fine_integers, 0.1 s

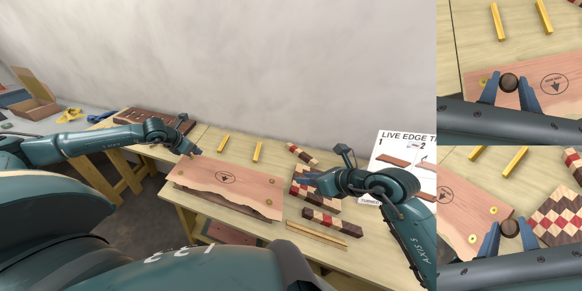R 492 -126 167, 47 49 -74, 72 -69 0, 32. L 482 283 167, 58 -24 -77, -39 -92 -1, 32. Base. Camera 107 32 576, 70 28 -66, 38 -93 0
49179,-12627,16742,-24772,-10487,-9554,3155,48226,28296,16663,27843,-5749,9965,3209,0,0,0

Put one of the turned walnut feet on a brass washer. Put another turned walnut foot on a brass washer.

49179,-12628,16742,-24760,-10486,-9555,2667,48270,28277,16665,27855,-5751,9961,2721,-265,1044,98
